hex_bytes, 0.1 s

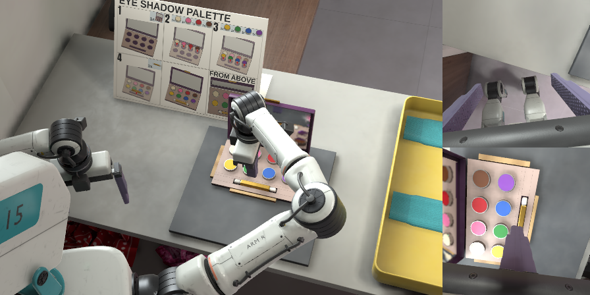R -12 1328 836, 0 100 1, -30 1 -95, 0. L -376 1267 729, 0 100 0, 99 0 15, 128. Base. Camera 1404, -5 82 56, 100 7 0

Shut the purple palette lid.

80B74871883F7F8804FFF800800800800800800000800800800
